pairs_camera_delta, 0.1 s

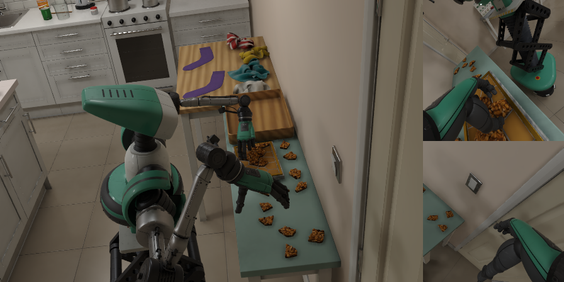R 127 163 1206, 15 83 54, 97 -22 6, 96, tips 15 -12 123, 21 106 124, 4 106 125, -13 107 122, -28 104 102. L 142 49 2052, 13 84 53, 11 -54 84, 52, tips 15 -13 124, 24 -80 125, 7 -81 126, -10 -41 65, -22 -39 59. Base. Camera 1229, -12 -83 -54

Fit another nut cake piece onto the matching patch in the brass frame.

R: position x=+0 y=+0 z=+0 | L: position x=+3 y=-1 z=-24 rotation rx=+0.5 ry=+3.3 rz=+2.2 grip=-4 thumb thumb_x=+0 thumb_y=-4 thumb_z=+0 index index_x=-1 index_y=+2 index_z=+0 middle middle_x=+0 middle_y=+2 middle_z=-1 ring ring_x=+0 ring_y=+0 ring_z=-1 little little_x=+0 little_y=+0 little_z=+0 | base forward=+0 left=+0 turn_left=+0.0
